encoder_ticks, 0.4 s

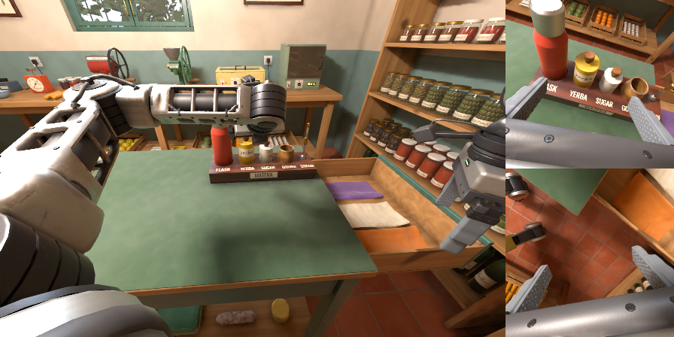R joints 114 24 -107 85 112 -87 -32, 481 -97 981, 0 -2 -100, 100 -2 0, 110. L joints 102 56 -96 115 45 -101 -82, 514 336 1016, 58 56 -60, 70 -72 1, 110. Torso joints 344. Base. Head 35 34. Camera 112 51 1235, 67 48 -57, 58 -81 0
3340,2316,833,3010,3318,1061,1683,110,3211,2684,957,3362,2562,896,1113,110,344,0,0,2048,2452,2440

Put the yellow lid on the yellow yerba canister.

3340,2317,833,3011,3317,1061,1684,110,3225,2686,968,3459,2571,850,1133,110,343,0,0,2048,2452,2440
